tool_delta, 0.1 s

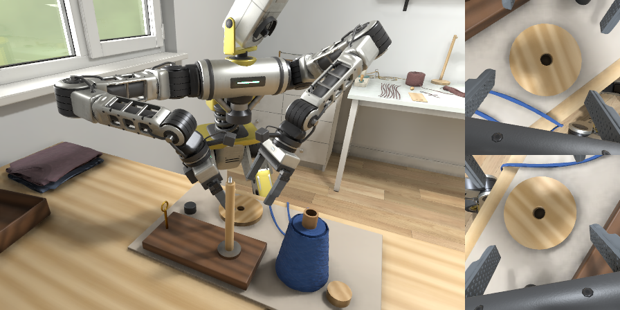R -19 417 602, 43 89 14, 30 0 -95, 110. L 77 416 631, -44 89 -14, -30 0 95, 110. Base. Camera 495, 1 46 89, 100 -2 0

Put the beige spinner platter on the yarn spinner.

R494500513 L494501512500500500500 B500500500
